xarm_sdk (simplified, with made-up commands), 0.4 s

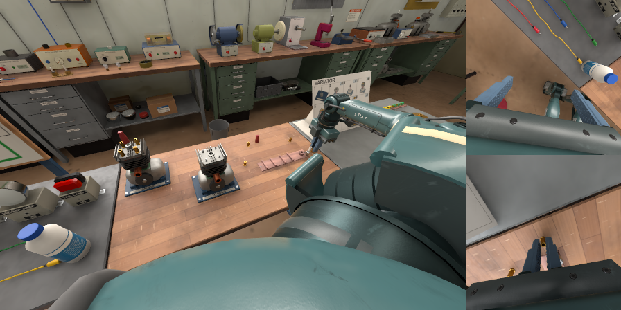R 255 -660 26, 1 0 -100, -89 46 -1, 11. L 391 391 259, -1 0 -100, 21 -98 0, 110. Base. Head -40 45. Camera 92 -52 496, 54 -46 -71, -64 -77 0
right.set_servo_cartesian([255.2, -659.7, 26.5, -179.5, 0.0, -117.7])
right.set_gripper_position(87)
left.set_servo_cartesian([390.6, 390.9, 259.0, -180.0, 0.4, 12.0])
left.set_gripper_position(850)
base.move(0.0, 0.0, 0.0)
head.move(-40.1, 45.0)

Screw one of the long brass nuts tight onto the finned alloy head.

right.set_servo_cartesian([255.1, -659.6, 33.5, -179.0, -0.1, -116.7])
right.set_gripper_position(57)
